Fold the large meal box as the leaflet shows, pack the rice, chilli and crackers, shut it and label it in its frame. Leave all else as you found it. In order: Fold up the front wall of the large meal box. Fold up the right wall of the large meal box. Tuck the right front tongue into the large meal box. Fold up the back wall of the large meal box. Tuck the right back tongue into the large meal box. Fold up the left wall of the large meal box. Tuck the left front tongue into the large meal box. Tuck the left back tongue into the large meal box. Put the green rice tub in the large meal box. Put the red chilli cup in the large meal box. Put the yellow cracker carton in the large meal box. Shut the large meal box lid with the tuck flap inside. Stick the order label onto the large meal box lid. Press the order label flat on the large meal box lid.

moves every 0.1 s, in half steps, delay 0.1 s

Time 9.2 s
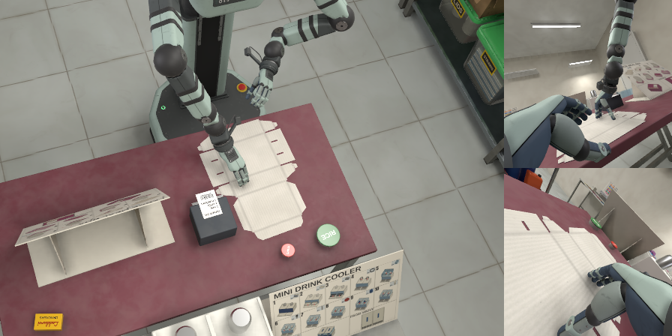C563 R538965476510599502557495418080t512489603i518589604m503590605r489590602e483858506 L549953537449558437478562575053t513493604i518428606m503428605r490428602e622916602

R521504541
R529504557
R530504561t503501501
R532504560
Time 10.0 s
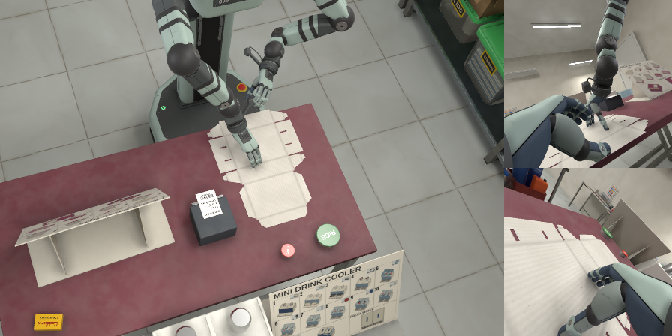C563 R549965494511599502557496418080t512489603i518589604m503591605r489590602e492858508 L549953537449558437478562575053t513493604i518428606m503428605r490428602e622916602

Rm501498501
Rm501497501
hold
R499504507
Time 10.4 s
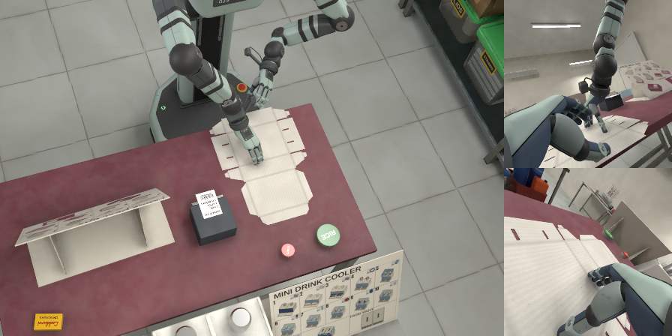C563 R550964496511599502557495418080t513489603i518589604m503591605r489590602e493858508 L549953537449558437478562575053t513493604i518428606m503428605r490428602e622916602

R497504512
R493504519m501496500
R491504519
R490504518m500496500
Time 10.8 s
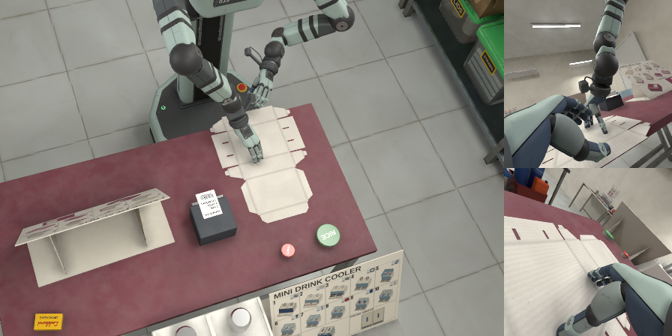C563 R550964498511599502557495418080t514490603i518589604m504590605r489590602e493858508 L549953537449558437478562575053t513493604i518428606m503428605r490428602e622916602

R493504514t500501500
hold
Rt499500500m499498501
hold
Rt499500500
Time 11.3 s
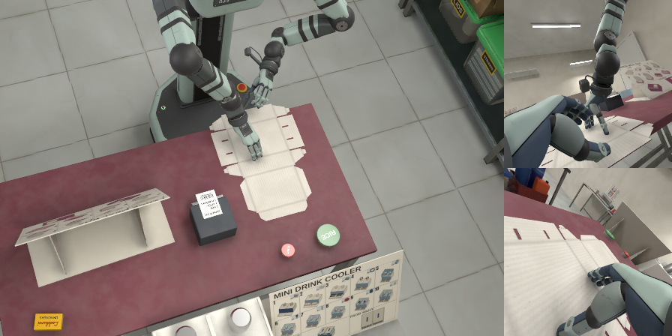C563 R549964499511599502557496418080t514490603i518589604m504589605r489590602e493858508 L549953537449558437478562575053t513493604i518428606m503428605r490428602e622916602

hold
L500506500
R495506503503500501500m500499501 L504526498502502499500
R495508503503500503500 L505546497503502501500
R496510502505500502500t499500499 L508554494503500501500
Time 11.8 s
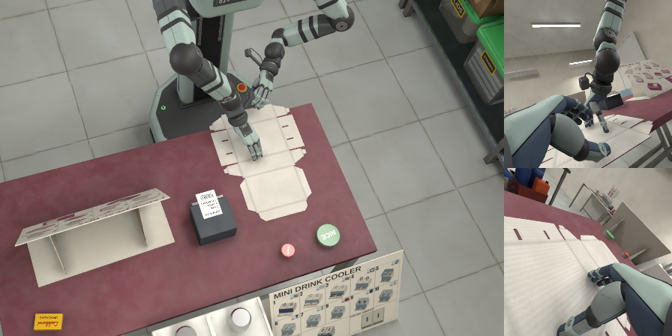C563 R549964500511599502557496418080t513490603i518589604m503589605r489590602e493858508 L549955537449559437478562576053t513493604i518428606m503428605r490428602e622917602

R496510502505500502500 L509550491504500500500
L509536485
Rt499500500 L506520480
Rm499499501 L505504478
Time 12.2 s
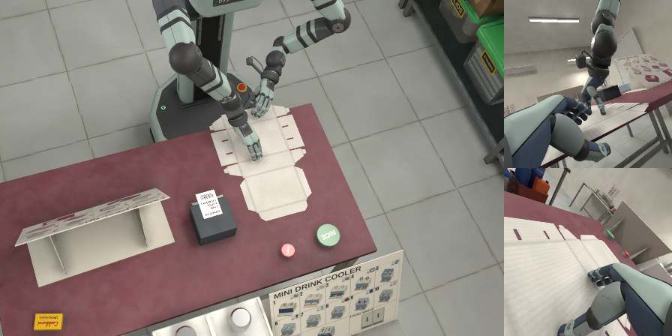C563 R549964499511599503557496418080t513490602i518589604m504589605r489590602e493858508 L551966534448560439478560577053t513493604i518428606m503428605r490428602e619919600

Rt500500501 L504492480
Rt500499501 L503480488
L503472492503500501500t500498500i500501500m500502500r500502500
L504468489510502502500t500496500m500501500r500504500
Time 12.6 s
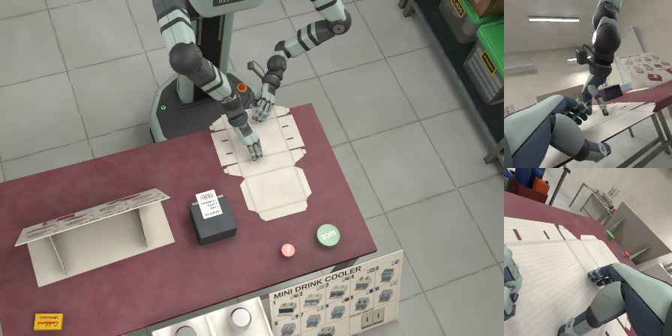C563 R549964499511599503557496418080t512490603i518589604m503589605r489590602e493858508 L552965531448560439478560577053t513494604i518428606m503428605r490428602e620917599

R495512503m499500501 L505468482518502505500t500487500i500506500m500503500r500505500
L506470475526502508500t501475497i500512499m500506499r500504500e536458488
L505472469530502508500t501474496i500513499m500507499e536452483
Rt500499499 L507478464533504509500t502470491i499515497m500508498e535444475
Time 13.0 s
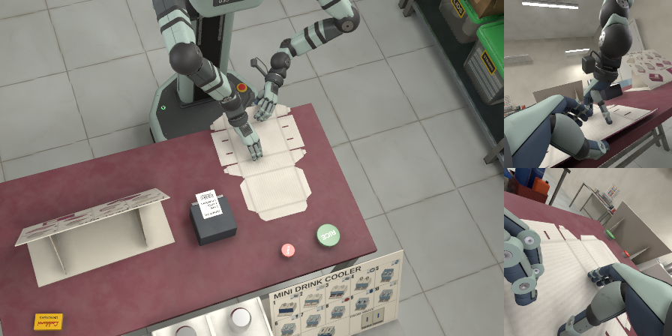C563 R549964500511599503557496418080t513490603i518589604m503589605r489590602e493858508 L553958528445565447477549584041t513486604i518434606m504431605r490432602e626910596

L510484460535504510500t501485495i500506499m500503499
L512492459535504508500t499515503i500495501m500502501r500504500
Rm500500501 L512500459534504506500t498517506i501494502m500499502r500502500
Rt501500500 L514510458527502505500t499513504i500497501m500500501r500505500
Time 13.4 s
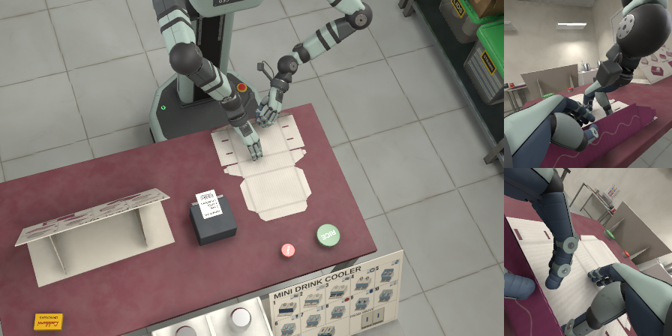C563 R549964500511599503557496418080t513490603i518589604m503589605r489590602e493858508 L555955520440572466476525594013t514466600i517444604m504437604r490434602e633898590

Rt501501501 L514514463517500503500t499506501i500500501m500503500r500504500
Rt501502501 L505510478510500502500t499503500i500501500m500503500r500504500
Rt501503501 L501502497t499500500i500502500m500502500r500501500
L493498523499504498500i500505499m500504500r500504500
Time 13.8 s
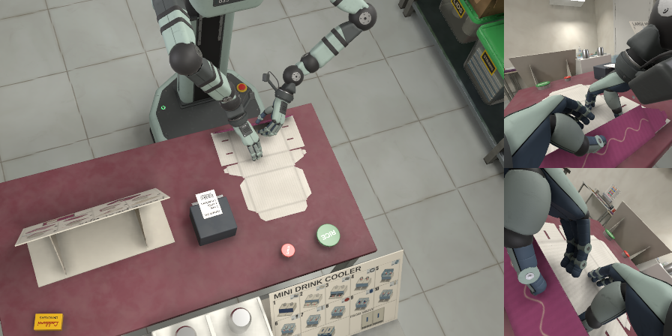C563 R549964499511599503557496418080t513490603i518589604m504590605r489590602e493858508 L557958513437574477476510597031t513483605i518440606m504439605r490439602e633892584

Rt500503501 L487500543497506497500i500506500m500505500r500505500
Rt500503501 L484500551496506500500r500505500e507514530
Rt500504501 L486498551496506500500i500504500m500505500r500505500
L488498541i500505500m500505500r500505500
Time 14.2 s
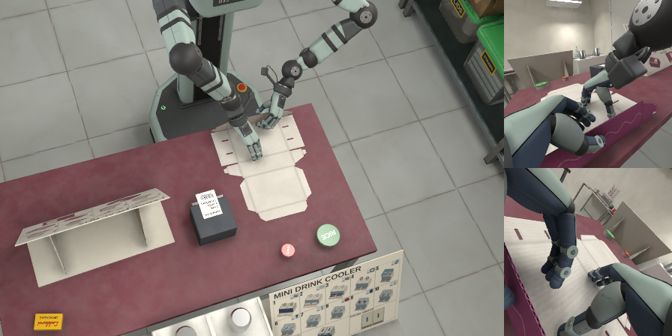C563 R549964500511599503557496418080t513491603i518589604m504590605r489590602e493858508 L555957521437574478480512597025t513482605i518446605m504444605r490443602e635894588

L491500528498504501500i500505500m500505500r500505500
L493500514i500505500m500505500r500505500
Rm499499502 L498500501i500506500m500505500r500505500
L503498488504500500500i500506500m500505500r500505500
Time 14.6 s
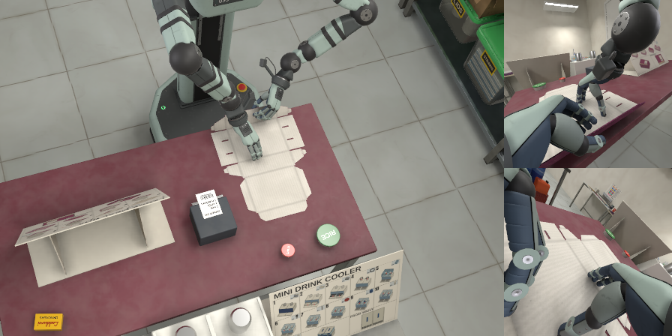C563 R549964500511599503557496418080t513491603i518589604m503590605r489590602e493858508 L554957527436574478483514598018t513481605i518452606m504450605r490450602e635895592

Rt500503500 L505496478507500501500i500506500m500505500r500505500
L503496483m500505500r500505500
Rm499499501 L501498493502500499500t500495499i500502499m500500499r500506500
Rt500502500 Lt501484496i499508497m500503498r500503500
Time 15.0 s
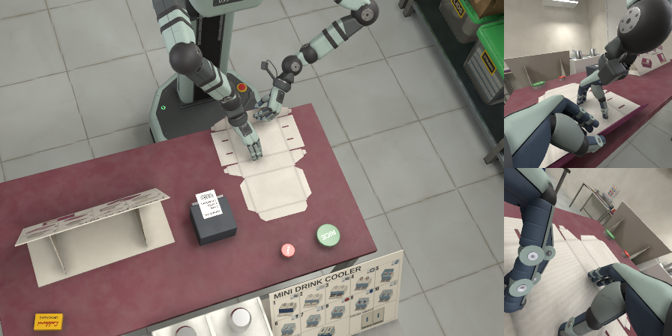C563 R549964500511599503557496418080t513492603i518589604m503590606r489590602e493858508 L554957524436574481482510598012t513482605i518457606m504456605r490455602e636892589

Lt503471490i499514493m500506496r500506500
Rm500498501 Lt504463482i498520489m501510495
Rt500502501 Lt504469484i498519489
Li499521487m500506497r501507496
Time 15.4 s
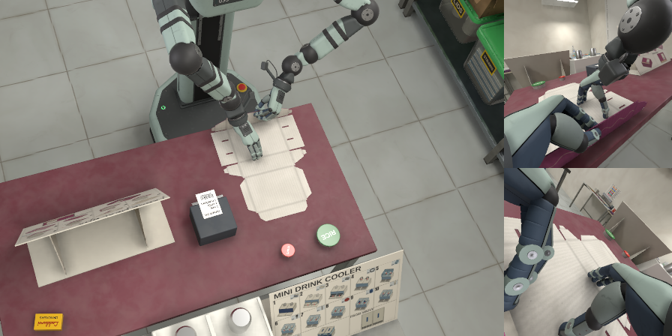C563 R549964500511599503557496418080t513492603i518589604m503590606r489590602e493858508 L555956524436574481482510598000t513470602i516461604m504460602r489460603e636892589

Rm500498501 L499500498t504471484i498522487m499507497r502507496
Rt500502500m500499500
Lt504470483r502504498
hold
